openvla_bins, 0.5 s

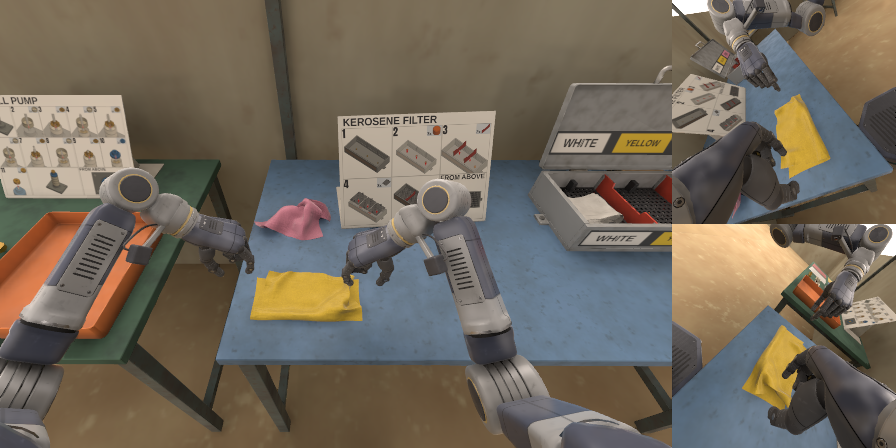R 60 118 617, 0 70 71, -100 0 0, 29, tips 15 16 124, 15 77 125, 7 44 74, -10 40 66, -21 39 60. L -209 95 614, 0 71 71, -99 9 -10, 25, tips 15 -19 124, 15 -75 126, 6 -43 74, -10 -40 66, -21 -39 60. Base. Head 0 45. Camera 616, 0 -70 -71

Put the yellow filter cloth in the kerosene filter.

76 131 142 127 128 128 78 128 128 128 128 128 128 128 128 128 128 128 128 128 128 128 128 128 128 128 128 128 67 128 128 128 128 128 128 128 128 128 128 128 128 128 128 128 128 128 128 128 128
